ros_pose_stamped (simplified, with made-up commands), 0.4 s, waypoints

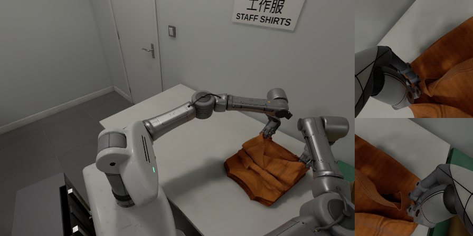R 783 -135 127, -45 0 -89, 89 0 -45, 0, tips 19 50 131, 27 63 136, 7 60 136, -11 53 132. L 790 61 127, -45 0 -89, -89 1 45, 0, tips 19 -51 131, 26 -63 137, 5 -59 135, -11 -53 131. Base. Camera 52 -257 792, 40 67 -63, 85 -53 -2
right_pose: {position: {x: 0.7833, y: -0.1350, z: 0.1272}, orientation: {x: -0.688, y: -0.687, z: 0.165, w: 0.164}}
right_gripper: {position: 0.0000}
right_thumb: {thumb_x: 0.0187, thumb_y: 0.0503, thumb_z: 0.1314}
right_index: {index_x: 0.0270, index_y: 0.0629, index_z: 0.1361}
right_middle: {middle_x: 0.0071, middle_y: 0.0604, middle_z: 0.1359}
right_ring: {ring_x: -0.0114, ring_y: 0.0534, ring_z: 0.1316}
left_pose: {position: {x: 0.7896, y: 0.0614, z: 0.1268}, orientation: {x: 0.685, y: -0.690, z: -0.165, w: 0.165}}
left_gripper: {position: 0.0000}
left_thumb: {thumb_x: 0.0188, thumb_y: -0.0508, thumb_z: 0.1311}
left_index: {index_x: 0.0262, index_y: -0.0629, index_z: 0.1366}
left_middle: {middle_x: 0.0049, middle_y: -0.0593, middle_z: 0.1352}
left_ring: {ring_x: -0.0110, ring_y: -0.0531, ring_z: 0.1314}
base: {forward: 0.0000, left: 0.0000, turn_left: 0.000}

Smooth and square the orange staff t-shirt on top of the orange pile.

right_pose: {position: {x: 0.7823, y: -0.1356, z: 0.1282}, orientation: {x: -0.688, y: -0.687, z: 0.165, w: 0.164}}
right_thumb: {thumb_x: 0.0217, thumb_y: 0.0802, thumb_z: 0.1143}
right_index: {index_x: 0.0212, index_y: 0.0385, index_z: 0.1248}
right_middle: {middle_x: 0.0062, middle_y: 0.0464, middle_z: 0.1295}
left_pose: {position: {x: 0.7884, y: 0.0611, z: 0.1268}, orientation: {x: 0.685, y: -0.690, z: -0.165, w: 0.165}}
left_thumb: {thumb_x: 0.0219, thumb_y: -0.0792, thumb_z: 0.1147}
left_index: {index_x: 0.0207, index_y: -0.0372, index_z: 0.1248}
left_middle: {middle_x: 0.0061, middle_y: -0.0477, middle_z: 0.1294}
left_ring: {ring_x: -0.0110, ring_y: -0.0530, ring_z: 0.1314}
